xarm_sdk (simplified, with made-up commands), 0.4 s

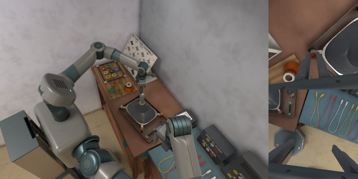R 348 -400 379, 0 0 -100, 0 -100 0, 128. L 657 124 102, 0 0 -100, -56 -83 0, 20. Base. Camera 54 -508 1144, 42 50 -76, 78 -63 2
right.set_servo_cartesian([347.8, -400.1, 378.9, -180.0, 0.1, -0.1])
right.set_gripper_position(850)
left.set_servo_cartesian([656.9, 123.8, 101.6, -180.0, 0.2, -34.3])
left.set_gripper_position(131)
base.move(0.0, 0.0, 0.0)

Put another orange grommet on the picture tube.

right.set_servo_cartesian([347.8, -400.2, 378.8, -180.0, 0.1, -0.1])
left.set_servo_cartesian([656.9, 123.0, 93.8, -180.0, 0.2, -34.3])
left.set_gripper_position(79)
base.move(0.1, -0.2, 0.0)
